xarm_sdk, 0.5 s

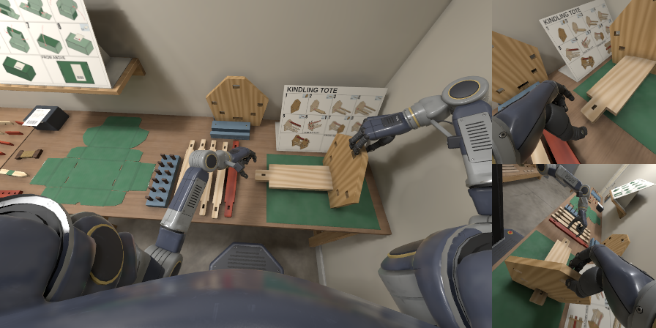R 445 -343 1128, 0 4 -100, 3 100 4, 12, tips 15 32 124, 25 59 125, 7 59 125, -10 42 56, -22 42 51. L 447 8 968, -8 -40 -91, -91 40 -10, 42, tips 16 -8 125, 15 -85 125, 6 -43 74, -10 -40 66, -22 -39 59. Base. Head 4 60. Camera 98 4 1604, 50 3 -87, 6 -100 0
right.set_servo_cartesian([445.0, -343.1, 1128.3, 177.9, -0.2, 178.1])
right.set_gripper_position(104)
right.move_thumb(15.5, 32.3, 124.1)
right.move_index(25.4, 58.7, 124.9)
right.move_middle(7.1, 59.4, 124.8)
right.move_ring(-9.8, 42.4, 55.8)
right.move_little(-21.7, 41.5, 51.2)
left.set_servo_cartesian([447.4, 7.9, 967.7, -174.0, -23.2, -116.4])
left.set_gripper_position(369)
left.move_thumb(15.5, -7.6, 124.5)
left.move_index(14.7, -85.3, 125.2)
left.move_middle(6.1, -43.2, 74.4)
left.move_ring(-9.8, -40.2, 66.0)
left.move_little(-21.6, -38.9, 59.3)
base.move(0.0, 0.0, 0.0)
head.move(3.5, 60.1)

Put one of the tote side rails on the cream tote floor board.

right.set_servo_cartesian([445.0, -344.8, 1121.7, 178.1, -0.6, 178.1])
right.set_gripper_position(4)
right.move_thumb(19.2, 63.5, 110.9)
right.move_index(20.9, 43.2, 118.5)
right.move_middle(5.4, 45.4, 117.3)
right.move_ring(-9.9, 42.6, 55.5)
right.move_little(-21.2, 41.1, 51.6)
left.set_servo_cartesian([446.3, 28.9, 985.9, -173.1, -18.6, -128.8])
left.move_thumb(15.5, -6.9, 124.5)
left.move_index(14.7, -85.5, 125.2)
left.move_middle(6.2, -43.2, 74.5)
left.move_ring(-9.8, -40.2, 66.1)
left.move_little(-21.4, -38.9, 59.3)
base.move(0.0, 0.1, 0.0)
head.move(3.3, 60.0)
